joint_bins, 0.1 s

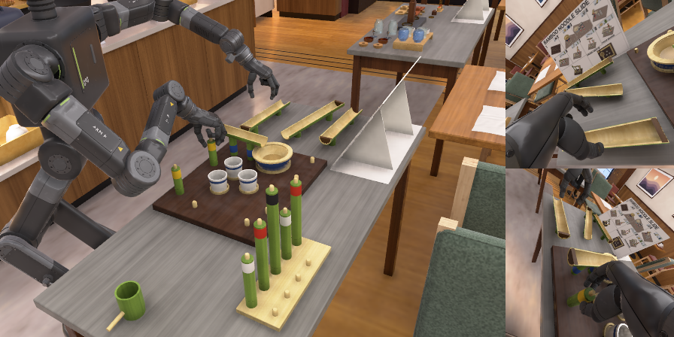R joints 40 7 -72 108 8 -89 57, 368 96 105, 2 1 -100, 94 35 2, 26, tips 15 26 125, 24 68 126, 6 68 125, -10 39 62, -22 39 57. L joints 91 63 -114 88 76 -31 22, 539 377 138, 0 0 -100, -98 21 0, 60, tips 15 -9 125, 23 -84 126, 7 -85 126, -10 -40 66, -21 -39 59. Torso joints 326. Base. Camera 566 -1156 801, -5 84 -54, 100 1 -6

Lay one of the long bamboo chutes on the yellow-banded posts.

131 127 131 132 131 122 127 96 128 126 128 129 130 128 128 130 128 128 128 128 128 128 128 123 127 130 119 152 134 96 164 128 128 128 128 128 128 128 128 128 128 128 128 128 128 128 128 128 128 128
